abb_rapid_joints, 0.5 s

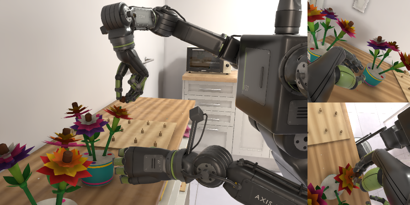R joints 112 12 -101 77 -58 101 39, 467 -34 240, 33 16 -93, -84 -40 -37, 8, tips 15 34 124, 23 58 125, 6 58 126, -10 43 56, -22 42 51. L joints -4 45 -12 127 43 -28 69, 448 142 130, 30 -87 -40, -95 -25 -16, 11, tips 15 -34 124, 21 -60 125, 4 -60 125, -12 -60 122, -28 -62 109. Torso joints 465. Base. Camera 442 786 419, -7 -97 -23, -100 7 1
T_ROB_R: MoveAbsJ [112.2,11.6,-101.1,77.3,-58.1,101.0,38.7], vmax, fine, tool0;
T_ROB_R: g_MoveTo 8.4;
T_ROB_R: Set_thumb [15.0,34.2,124.1];
T_ROB_R: Set_index [23.5,57.6,125.1];
T_ROB_R: Set_middle [5.8,57.5,125.6];
T_ROB_R: Set_ring [-10.0,43.1,55.7];
T_ROB_R: Set_little [-22.0,42.0,50.6];
T_ROB_L: MoveAbsJ [-3.7,44.5,-11.9,127.4,43.1,-28.1,68.7], vmax, fine, tool0;
T_ROB_L: g_MoveTo 11.1;
T_ROB_L: Set_thumb [14.7,-33.6,124.3];
T_ROB_L: Set_index [21.0,-59.5,125.4];
T_ROB_L: Set_middle [4.1,-59.8,124.9];
T_ROB_L: Set_ring [-12.5,-60.1,121.8];
T_ROB_L: Set_little [-27.8,-62.1,109.3];
Set_torso [465.2];
Set_base [0.0,0.0,0.0];

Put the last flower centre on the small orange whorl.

T_ROB_R: MoveAbsJ [112.2,12.1,-101.1,78.2,-58.2,100.8,38.8], vmax, fine, tool0;
T_ROB_R: g_MoveTo 0.0;
T_ROB_R: Set_thumb [15.4,42.8,121.4];
T_ROB_R: Set_index [22.6,53.4,123.6];
T_ROB_R: Set_middle [6.0,54.0,123.5];
T_ROB_R: Set_ring [-10.1,43.3,55.6];
T_ROB_R: Set_little [-21.4,41.6,50.8];
T_ROB_L: MoveAbsJ [-3.7,44.6,-11.8,127.4,43.2,-28.1,68.7], vmax, fine, tool0;
T_ROB_L: g_MoveTo 10.9;
T_ROB_L: Set_thumb [14.7,-33.7,124.3];
T_ROB_L: Set_index [21.0,-59.2,125.7];
T_ROB_L: Set_middle [4.1,-59.9,124.9];
Set_base [-0.1,-0.1,0.0];
